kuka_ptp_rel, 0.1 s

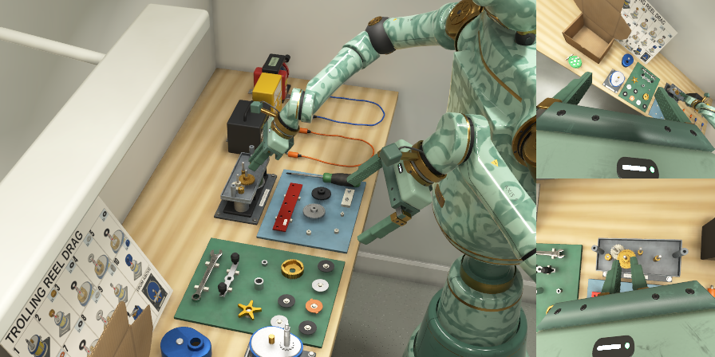R joints 43 55 -67 97 47 -63 -102, 520 -330 132, 57 -5 -82, -10 -99 -1, 18. L joints 64 79 -26 137 118 -103 -90, 391 306 518, 66 -18 -73, -2 -98 21, 110. Torso joints 474. Base. Camera 636 1298 1396, -7 -77 -63, -99 10 -1

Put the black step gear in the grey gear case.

R: PTP_REL {A1 -2.43, A2 1.60, A3 -0.35, A4 3.32, A5 -2.56, A6 -0.84, A7 3.08}
R: GRIP(21.6)
